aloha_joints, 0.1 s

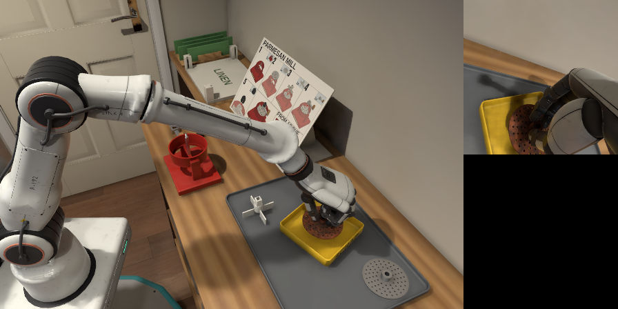R joints -12 21 98 -29 31 25, 723 125 70, -1 0 -100, 100 -7 -1, 11, tips 21 50 176, 33 82 177, 8 82 178, -14 61 80, -31 59 72. Torso joints 395. Camera 528 -448 786, -4 75 -66, 100 2 -4
[-0.210, 0.371, 1.717, -0.514, 0.534, 0.429, 0.08, 0.021, 0.050, 0.176, 0.033, 0.082, 0.177, 0.008, 0.082, 0.178, -0.014, 0.061, 0.080, -0.031, 0.059, 0.072, 0.395]

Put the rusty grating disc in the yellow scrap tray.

[-0.208, 0.383, 1.748, -0.536, 0.466, 0.483, 0.00, 0.021, 0.059, 0.172, 0.032, 0.077, 0.176, 0.008, 0.076, 0.175, -0.014, 0.061, 0.079, -0.030, 0.059, 0.072, 0.395]
